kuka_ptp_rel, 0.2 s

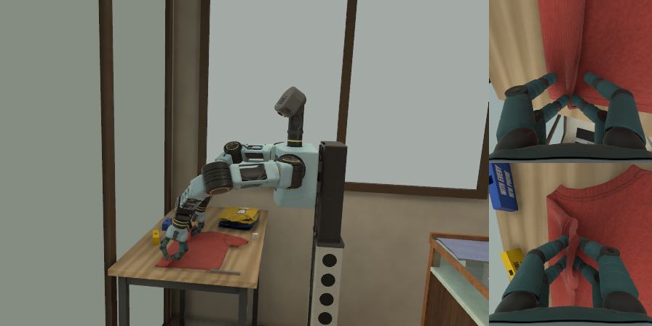R joints 91 18 -121 94 65 -73 -90, 507 -112 841, 33 -28 -90, -94 2 -35, 0, tips 19 -6 132, 19 10 132, -19 8 132, -19 -8 132. L joints 93 36 -123 96 -106 52 -110, 521 172 831, 25 0 -97, -97 -3 -25, 37, tips 19 27 131, 19 -26 131, -19 -8 128, -19 8 128. Torso joints 717. Base. Camera 110 1561 1450, 9 -98 -16, -99 -10 4

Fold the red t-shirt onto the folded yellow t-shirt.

R: PTP_REL {A1 -0.08, A2 -0.16, A3 0.02, A4 -0.23, A5 0.03, A6 0.03, A7 -0.05}
R: GRIP(0.4)
L: GRIP(37.3)
